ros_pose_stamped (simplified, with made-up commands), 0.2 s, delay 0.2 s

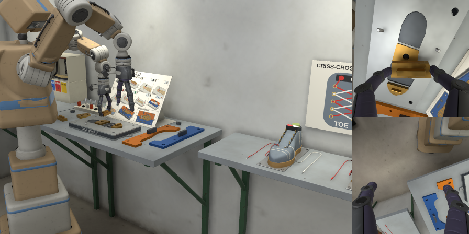R 327 -345 255, 0 0 -100, 0 100 0, 126, tips 0 -74 146, 0 74 147. L 399 161 90, -2 -4 -100, 71 71 -5, 70, tips 0 44 146, 0 -42 147. Base. Camera -139 -1639 593, 45 85 -28, 88 -47 0
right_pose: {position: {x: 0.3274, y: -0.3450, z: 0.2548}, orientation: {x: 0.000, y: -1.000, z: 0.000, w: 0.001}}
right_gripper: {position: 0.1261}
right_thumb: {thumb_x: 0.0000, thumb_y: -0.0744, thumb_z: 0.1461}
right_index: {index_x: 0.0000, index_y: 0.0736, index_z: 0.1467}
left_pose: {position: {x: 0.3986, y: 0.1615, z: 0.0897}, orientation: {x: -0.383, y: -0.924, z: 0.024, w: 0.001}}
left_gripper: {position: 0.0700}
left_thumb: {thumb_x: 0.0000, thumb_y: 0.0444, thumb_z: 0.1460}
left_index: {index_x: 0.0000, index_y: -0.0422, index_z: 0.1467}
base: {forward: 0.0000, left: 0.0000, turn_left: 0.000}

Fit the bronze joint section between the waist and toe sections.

right_pose: {position: {x: 0.3275, y: -0.3453, z: 0.2547}, orientation: {x: 0.000, y: -1.000, z: -0.001, w: 0.001}}
left_pose: {position: {x: 0.4005, y: 0.1280, z: 0.0736}, orientation: {x: -0.500, y: -0.866, z: 0.000, w: -0.001}}
left_gripper: {position: 0.0552}
left_thumb: {thumb_x: 0.0000, thumb_y: 0.0199, thumb_z: 0.1421}
left_index: {index_x: 0.0000, index_y: -0.0062, index_z: 0.1377}
base: {forward: -0.0001, left: 0.0000, turn_left: 0.000}
